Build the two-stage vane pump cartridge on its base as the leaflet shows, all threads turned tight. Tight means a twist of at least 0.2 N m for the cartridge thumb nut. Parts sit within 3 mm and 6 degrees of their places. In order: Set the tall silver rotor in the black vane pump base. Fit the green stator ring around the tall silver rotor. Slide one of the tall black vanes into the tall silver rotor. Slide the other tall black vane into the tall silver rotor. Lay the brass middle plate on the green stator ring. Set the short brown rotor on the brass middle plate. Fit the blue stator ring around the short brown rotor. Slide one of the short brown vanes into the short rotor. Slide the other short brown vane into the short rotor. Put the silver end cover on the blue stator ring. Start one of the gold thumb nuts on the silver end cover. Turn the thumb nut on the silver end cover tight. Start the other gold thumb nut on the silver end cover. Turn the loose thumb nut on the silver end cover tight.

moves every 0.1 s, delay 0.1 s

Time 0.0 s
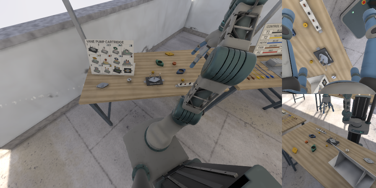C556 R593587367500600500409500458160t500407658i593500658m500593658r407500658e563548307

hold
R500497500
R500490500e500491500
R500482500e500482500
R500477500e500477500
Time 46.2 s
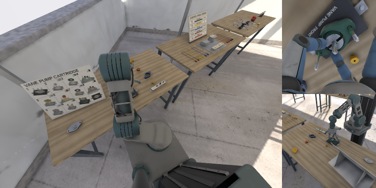C556 R475662371503600502439500579019t500481658i620500642m500519657r382500643e481554311

R505466502501500501500t500513493i493500505m500478489r505500504
R518469505507500504500t500501500i501500499m500499500r498500498
R536478509516500507500t500502500i499500500m500498499r501500501
R551489513525500509500t500493504i506500495m500511506r494500495
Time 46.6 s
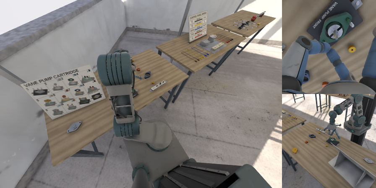C556 R480650373499600510439491579000t500489654i619500642m500508652r381500642e485550301

R558498515531500509500
R559504516529500505500
R560507517521502499500
R560511519509503494500
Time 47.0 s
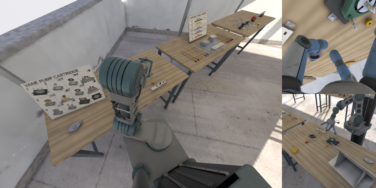C556 R503649381490587547442456568013t500483657i624500638m500516657r377500639e492548298

R559513520498503491500
R557514520491503491500
R555515520486502492500
R550515518485502495500e526514541
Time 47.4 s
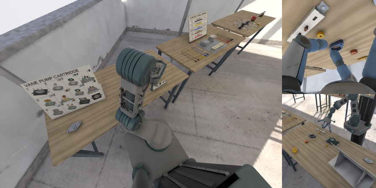C556 R525654388500589546440463571014t500483657i624500638m500517657r376500638e499550310

R542515515488501498500e525515535
R530513510493501499500
R520511507
R511507503
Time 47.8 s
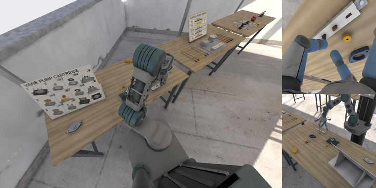C556 R544660395504595530440479577014t500483657i624500638m500517657r376500638e510556326

R504503501
R501500500500500500500
hold
R499500500
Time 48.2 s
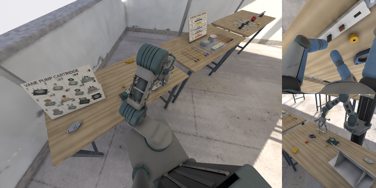C556 R546662395505595530440479577014t500483657i624500638m500517657r376500638e512557327

hold
hold
hold
hold
R500501503494499501500
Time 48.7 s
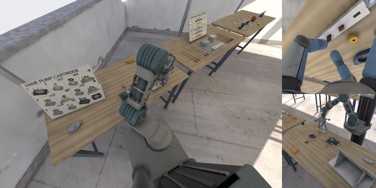C556 R546662395505595530440479577014t500483657i624500638m500517657r376500638e511557327

R501503506488499501500
R502507508485499502500
R502508508484498502500
R502510507486498502500
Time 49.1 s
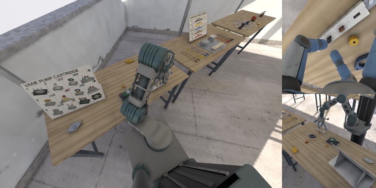C556 R546664397502599513439491579014t500483657i624500638m500517657r376500638e515561338

R501513506489499502500
R500515502494500501500
R500514500
R500511500
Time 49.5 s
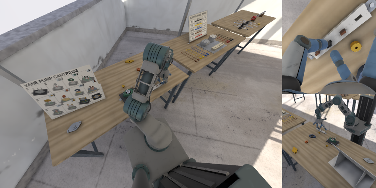C556 R547668399500600500438500578014t500483657i624500638m500517657r376500638e517565345

R500508500
R500505500
hold
R500500500
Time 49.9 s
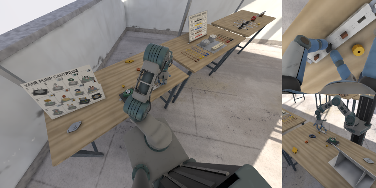C556 R547672399500600500438500578014t500483657i624500638m500517657r376500638e518566346

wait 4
R501500500
hold
hold
hold
Rt500505500m500495500
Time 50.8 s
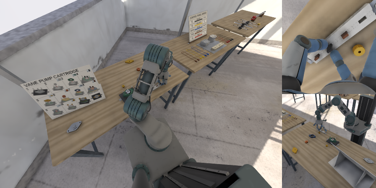C556 R547672399500600500438500578014t500483657i624500638m500517657r376500638e518566346

hold
Rm500495500
Rt500505500m500495500
Rt500505500m500495500
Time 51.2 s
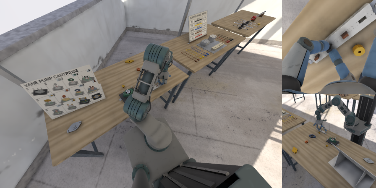C556 R547672399500600500438500578005t500488657i624500638m500512657r376500638e518566346

Rt500505500m500495500
Rt500501498m500496497
R500500500t500504496i497500503m500491494r505500504
R499495500t500505496i493500506m500490493r507500506
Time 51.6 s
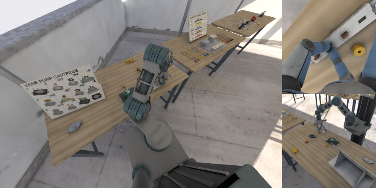C556 R547672399500600500438500578002t500490658i624500638m500511658r376500638e518566346

R498484499t500506497i493500506m500491495
R489475495504500500500i493500506r507500505
R474470488511500499500i493500505r507500505
R459469481520500499500i493500505r507500505
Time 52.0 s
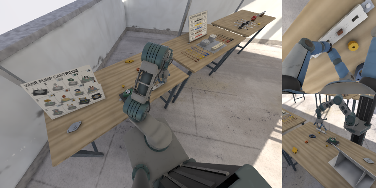C556 R542663396501600507438495578001t500490657i615500646m500510657r385500646e512560337

R449471476529500500500i493500505r507500505
R445475474531500503500i493500505r507500505
R443478474527499507500i493500504r507500504
R442482475517499509500i496500502r507500504
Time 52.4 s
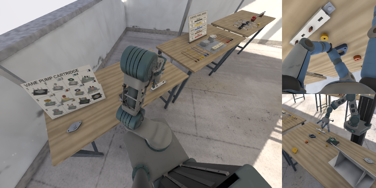C556 R519652388497588547439461569001t500490657i607500651m500510657r393500651e497550307

R441484476505499509500
R440486477491498507500i497500502r506500503
R440489478478498503500i495500503
R440492480471499498500
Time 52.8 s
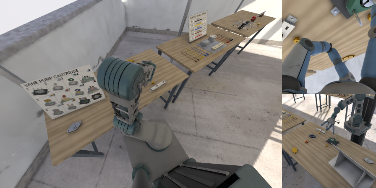C556 R494646377488591540441461571001t500490657i603500653m500510657r400500655e488548292

R440497481468500494500i499500501r503500501
R446505482472500492500
R456515485481500493500
R472520490489500495500i504500497
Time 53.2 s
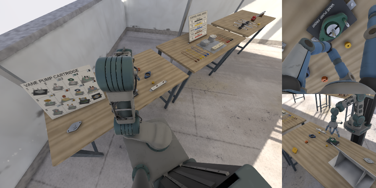C556 R472648368498600504440496580001t500490657i602500654m500510657r403500656e483550301

R487520495i505500497e490508513
R497514499
R500507500i499500500
Ri501500499
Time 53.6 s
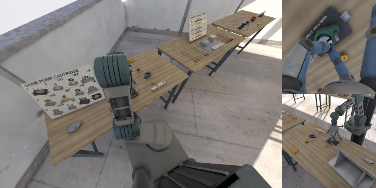C556 R469654366500600500439500580001t500490657i607500652m500510657r403500656e480552305

R501500501
Ri498500501
hold
hold
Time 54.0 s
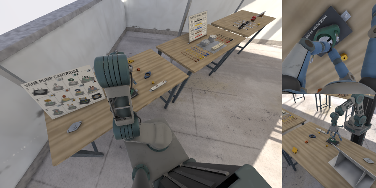C556 R469654367500600500439500579001t500490657i606500652m500510657r403500656e480552305

Ri496500502
R500501501499500499500
R500503501
R500505501i497500501
